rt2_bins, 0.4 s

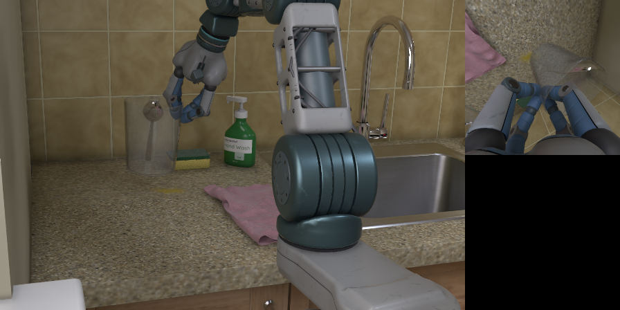R 338 -620 1083, 36 -29 -89, 57 -69 46, 7, tips 0 -16 155, 9 0 157, 0 11 158, -13 0 157. Camera 263 616 1355, -2 -96 -28, -100 2 3

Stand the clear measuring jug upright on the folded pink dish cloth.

0 75 162 130 128 132 94 255 128 128 128 128 128 128 128 128 128 128 128 128
